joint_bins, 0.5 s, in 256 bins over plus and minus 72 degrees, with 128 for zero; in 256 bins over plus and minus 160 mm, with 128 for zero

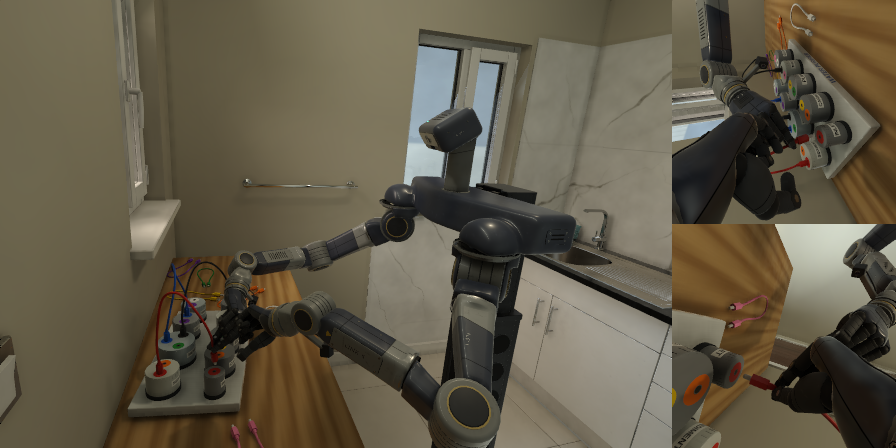R joints 28 61 -68 65 109 -56 -136, 623 3 980, 69 51 -51, -61 80 -3, 0, tips 16 41 126, 17 54 126, 7 45 63, -10 43 56, -22 42 51. L joints 49 64 -82 101 68 -43 -65, 571 76 1013, 76 -6 -64, 7 100 0, 15, tips 17 -26 106, 17 -68 107, 6 -43 74, -10 -41 66, -22 -39 59. Torso joints 600. Base. Camera 574 827 1504, -26 -93 -26, -97 25 6

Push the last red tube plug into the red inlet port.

131 118 131 128 134 132 109 0 128 128 128 128 128 128 128 128 128 128 128 128 128 128 128 128 128 128 128 128 128 128 40 128 128 128 128 128 128 128 128 128 128 128 128 128 128 128 128 128 128 128
